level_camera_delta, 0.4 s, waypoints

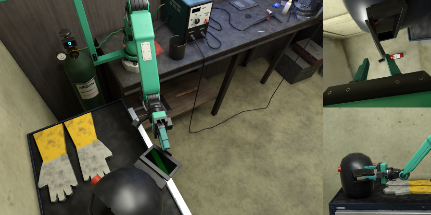R 30 647 295, 23 0 -97, 0 100 0, 44. Camera 854, 2 81 59, 100 -2 0

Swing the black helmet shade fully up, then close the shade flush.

R502457502500499500499
